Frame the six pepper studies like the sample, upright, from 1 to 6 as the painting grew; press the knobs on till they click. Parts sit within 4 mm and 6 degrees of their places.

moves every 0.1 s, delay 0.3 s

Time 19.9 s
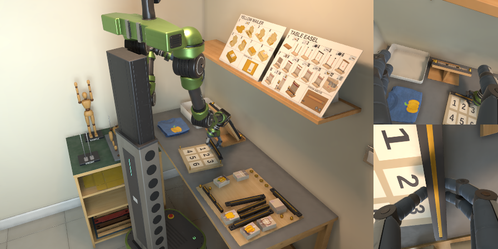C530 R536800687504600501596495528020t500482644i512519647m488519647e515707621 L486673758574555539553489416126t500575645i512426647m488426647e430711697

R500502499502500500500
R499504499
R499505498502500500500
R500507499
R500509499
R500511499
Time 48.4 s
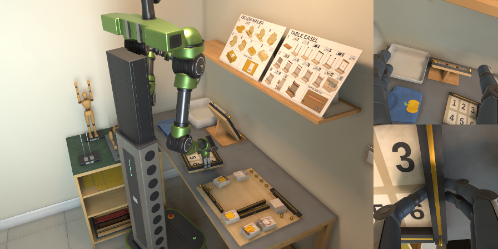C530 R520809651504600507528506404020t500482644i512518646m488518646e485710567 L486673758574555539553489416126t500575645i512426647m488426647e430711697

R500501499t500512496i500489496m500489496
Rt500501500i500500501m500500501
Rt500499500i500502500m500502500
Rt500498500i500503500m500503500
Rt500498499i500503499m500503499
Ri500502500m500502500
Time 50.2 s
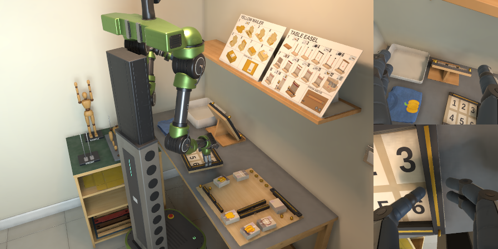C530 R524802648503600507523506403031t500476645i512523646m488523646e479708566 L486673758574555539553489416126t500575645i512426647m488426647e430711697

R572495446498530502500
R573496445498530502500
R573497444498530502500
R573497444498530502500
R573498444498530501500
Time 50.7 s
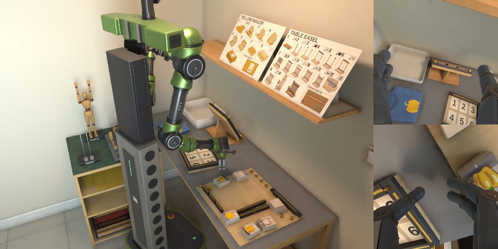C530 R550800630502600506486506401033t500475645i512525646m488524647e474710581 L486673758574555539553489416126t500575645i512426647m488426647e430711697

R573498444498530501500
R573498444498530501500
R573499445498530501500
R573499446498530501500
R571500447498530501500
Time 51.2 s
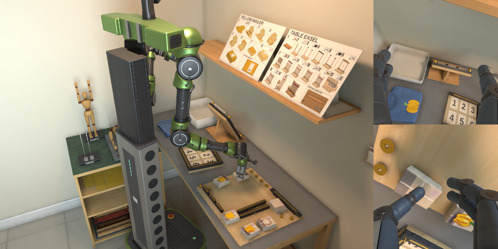C530 R578799610501600504449504414033t500475645i512525646m488524647e490713590 L486673758574555539553489416126t500575645i512426647m488426647e430711697

R567501450498528501500
R560502455498525501500
R549503463498520500500
R537504471499516500500
R524504480499511500500
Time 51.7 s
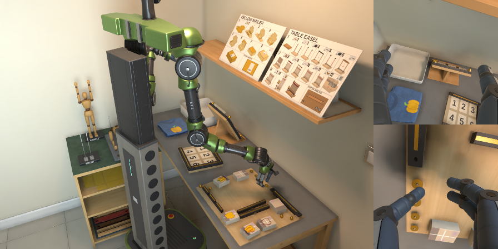C530 R606799590500600502419501441033t500475645i512525646m488524647e514712588 L486673757574555539553489416126t500575645i512426647m488426647e430711697

R513503489
hold
hold
hold
hold
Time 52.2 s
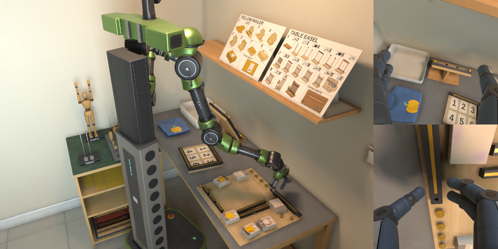C530 R619801581499600501410500456033t500475645i512525646m488524647e526710586 L486672757574555539553489416126t500575645i512426647m488426647e430711697

R500508500
R499516500499500499500i500499500
R499523500
R499523500
R499520499
R499515499
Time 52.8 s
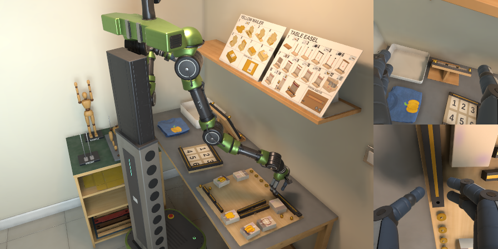C530 R619804581500600500410500457033t500475645i512524646m488524647e528709585 L486672757574555539553489416126t500575645i512426647m488426647e430711697

R499509499
hold
hold
Rt500504500i500496500m500496500
R500499500m500495500
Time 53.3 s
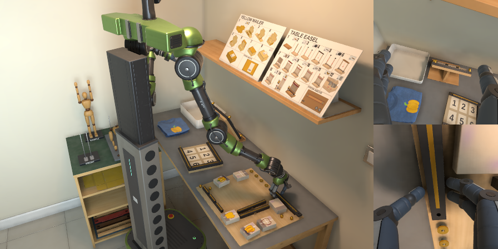C530 R619811581500600499410500457032t500475645i512524646m488524647e532708585 L486672757574555539553489416126t500575645i512426647m488426647e430711697

Rt500504500i500496500
Rt500504500i500496500m500495500
Rt500504500i500496500m500495500
Rt500501500i500500501m500499500
Rt500509496i500493497m500493497
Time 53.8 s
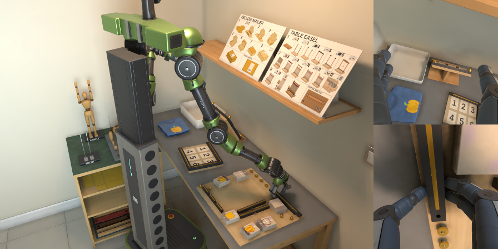C530 R619811581500600499410500457025t500478645i512520646m488520647e532707585 L486672757574555539553489416126t500575645i512426647m488426647e430711697

Rt500519492i500485494m500485494
Rt500525487i500480491m500480491
Rt500524489i500481492
Ri500480492m500480492
hold
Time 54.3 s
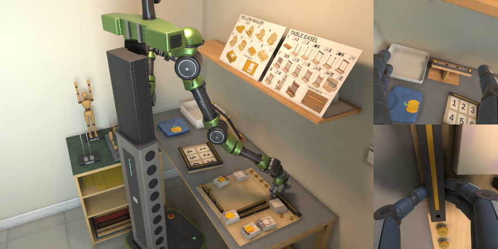C530 R619811581500600499410500457021t500481644i512519646m488519646e532707585 L486672757574555539553489416126t500575645i512426647m488426647e430711697

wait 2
R499494500
R499488500
R496478503500499500500
R491469507500497500500
R480462519500494500500
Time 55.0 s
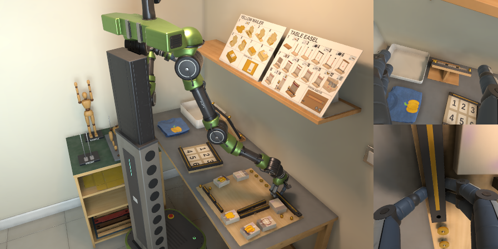C530 R620810581500600499410500457020t500482644i512519646m488519646e531708585 L486672757574555539553489416126t500575645i512426647m488426647e430711697

R467458531500490499500
R453460545500486499500
R443464553500483499500
R437470560500481500500
R435476562500480500500
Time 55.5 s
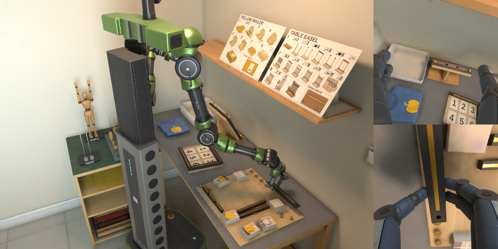C530 R612797589501600499414501449020t500482644i512519646m488519646e514712588 L486672757574555539553489416126t500575645i512426647m488426647e430711697

R434481564500479500500
R433485564500479499500
R433488565500478499500
R432490565500478499500
R432492565500479500500
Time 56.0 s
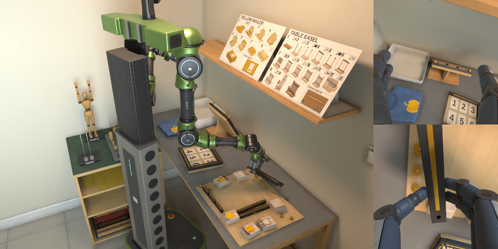C530 R587787612502600499430501428020t500482644i512519646m488519646e489713589 L486673758574555539553489416126t500575645i512426647m488426647e430711697

R432494565500479500500
R432497565500479500500
R432498565500478500500
R432500565500478500500
R432501566500478500500
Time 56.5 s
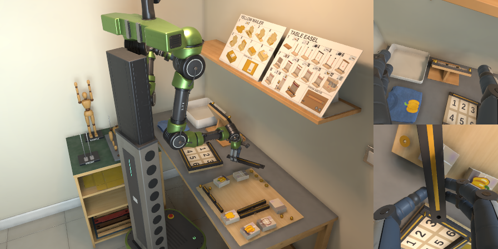C530 R563784635504600498451500413020t500482644i512519646m488519646e479711580 L486673758574555539553489416126t500575645i512426647m488426647e430711697

R432503566500479500500
R431505566500479500500t500522490i500479491m500479491
R431506566500479500500
R431508566499478500500
R431511566499478500500
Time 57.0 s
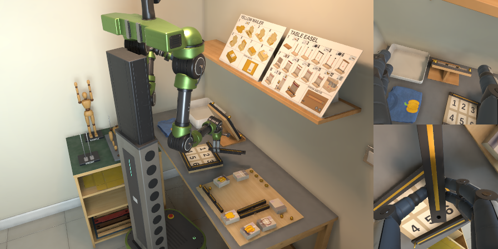C530 R537784659505600498478499403020t500482644i512519646m488519646e486711570 L486673758574555539553489416126t500575645i512426647m488426647e430711697

R431513566499479500500
R432517565499479500500
R435521562499480500500
R442525555499482500500
R451528546500485501500
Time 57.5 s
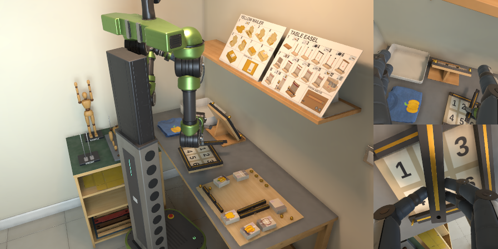C530 R508789687507600497508497400020t500482644i512519646m488518646e498714586 L486673758574555539553489416126t500575645i512426647m488426647e430711697

R464529533500489501500
R477527521
R488519511
R495510504501498500500
hold
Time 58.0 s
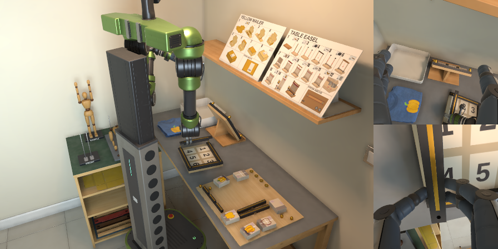C530 R490799704508600497527495404020t500482644i512519646m488518646e497712607 L486673758574555539553489416126t500575645i512426647m488426647e430711697

hold
hold
hold
R499501499
R499502499500500501500t500521491
R499504499
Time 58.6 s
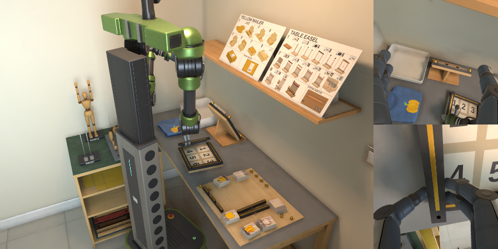C530 R489802705508600498529496404020t500482644i512519646m488518646e497712610 L486673758574555539553489416126t500575645i512426647m488426647e430711697

R500505499
R500506499
R500507499
R501508500
R502508500
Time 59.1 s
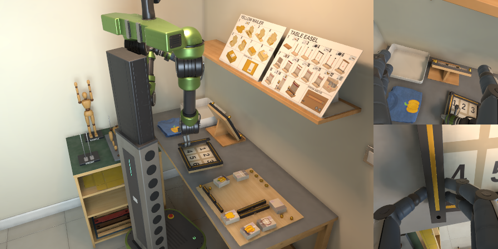C530 R488803705507600498529496404020t500482644i512519646m488518646e497712610 L486673758574555539553489416126t500575645i512426647m488426647e430711697

R502509501
R501508501
R499506500
R497503499
R497502499
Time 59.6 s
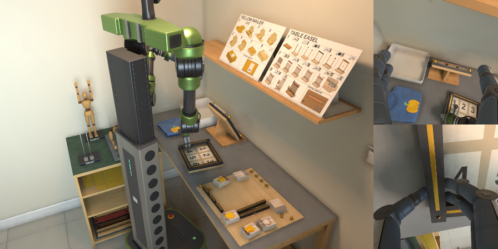C530 R489807705507600498529496404020t500482644i512519646m488518646e497711612 L486673758574555539553489416126t500575645i512426647m488426647e430711697

R497503500
R499504500
R500504500
hold
hold
